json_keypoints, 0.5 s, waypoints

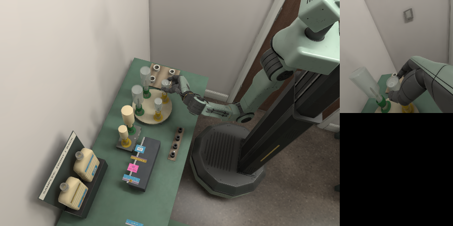R 537 2 191, 81 -12 -57, -14 -99 1, 21, tips 20 28 149, 20 82 150, 9 54 76, -14 52 67. Base. Camera 375 775 1361, 7 -46 -88, -97 -25 5
{"arm": {"points": [439.3, 16.1, 259.2, 539.7, 22.1, 190.6, 534.1, -18.2, 191.0], "thumb": [20.3, 28.2, 148.6], "index": [19.9, 82.3, 149.9], "middle": [8.5, 53.8, 76.1], "ring": [-13.6, 51.6, 67.5]}, "base": [0.0, 0.0, 0.000]}

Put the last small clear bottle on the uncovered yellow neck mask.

{"arm": {"points": [439.0, 15.2, 257.2, 539.4, 22.9, 188.5, 534.0, -18.9, 188.9], "thumb": [20.4, 27.1, 148.6], "index": [19.9, 83.3, 149.9], "middle": [8.6, 53.0, 76.7], "ring": [-13.5, 50.8, 68.0]}, "base": [0.1, 0.0, 0.000]}
